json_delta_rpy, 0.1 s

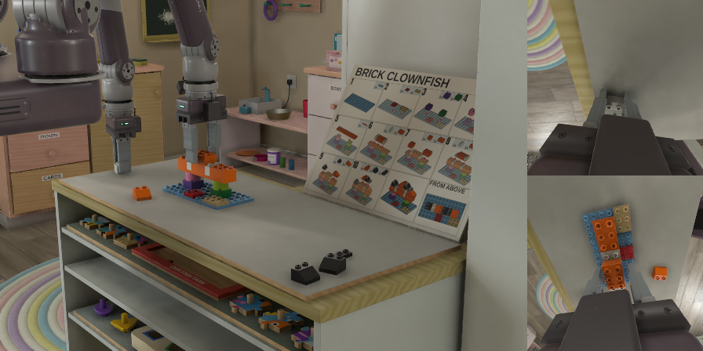R 445 6 96, 0 0 -100, -100 -4 0, 46. L 408 289 26, 0 0 -100, -26 -96 0, 31. Base. Camera -455 -1345 472, 60 76 -25, 79 -62 -1

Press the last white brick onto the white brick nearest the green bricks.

{"right": {"position": {"x": -2.0, "y": -6.6, "z": 9.5}}, "left": {"position": {"x": 1.4, "y": -12.9, "z": 10.8}, "rotation": {"roll": 0.0, "pitch": 0.0, "yaw": -2.7}, "grip": 0.01}}
